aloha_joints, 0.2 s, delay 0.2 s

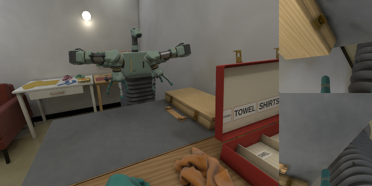R joints 109 54 -102 119 -112 107 29, 423 -263 189, 0 0 -100, -100 0 0, 142, tips 0 -82 147, 71 41 147, -71 41 146. L joints 105 14 -97 115 -127 133 -38, 392 91 191, 6 40 -91, 3 -92 -40, 142, tips 0 82 147, 71 -41 147, -71 -41 147. Torso joints 293. Base. Camera 1248 -411 484, -88 32 -34, 35 94 -3
[1.827, 0.238, -1.687, 2.012, -2.218, 2.324, -0.665, 1.00, 0.000, 0.082, 0.147, 0.071, -0.041, 0.147, -0.071, -0.041, 0.147, 1.911, 0.948, -1.780, 2.068, -1.960, 1.863, 0.501, 1.00, 0.000, -0.082, 0.147, 0.071, 0.041, 0.147, -0.071, 0.041, 0.146, 0.293, 0.000, 0.000, 0.000]

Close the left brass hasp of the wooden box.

[1.885, 0.237, -1.628, 1.981, -2.157, 2.337, -0.696, 1.00, 0.000, 0.083, 0.146, 0.071, -0.041, 0.147, -0.071, -0.041, 0.147, 1.911, 0.948, -1.780, 2.068, -1.960, 1.863, 0.501, 1.00, 0.000, -0.082, 0.147, 0.071, 0.041, 0.147, -0.071, 0.041, 0.147, 0.293, 0.000, 0.000, 0.000]
